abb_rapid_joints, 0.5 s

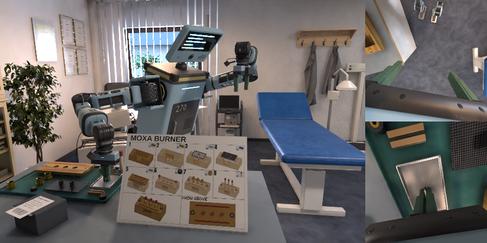R joints 116 129 -116 114 -103 76 49, 134 -619 23, -1 0 -100, -88 -48 1, 3. L joints 121 18 -68 91 105 -115 80, 428 60 373, 0 0 -100, 0 100 0, 110. Torso joints 476. Base. Camera 1073 -1267 512, -61 77 -21, 79 62 -1
T_ROB_R: MoveAbsJ [115.9,128.7,-115.5,113.7,-103.0,76.0,49.3], vmax, fine, tool0;
T_ROB_R: g_MoveTo 3.1;
T_ROB_L: MoveAbsJ [121.0,17.7,-68.5,91.3,105.4,-114.7,79.6], vmax, fine, tool0;
T_ROB_L: g_MoveTo 110.0;
Set_torso [475.9];
Set_base [0.0,0.0,0.0];

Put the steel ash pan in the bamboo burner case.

T_ROB_R: MoveAbsJ [116.6,121.2,-109.2,116.5,-99.4,83.3,46.8], vmax, fine, tool0;
T_ROB_R: g_MoveTo 0.0;
T_ROB_L: MoveAbsJ [121.1,17.7,-68.4,91.3,105.4,-114.7,79.6], vmax, fine, tool0;
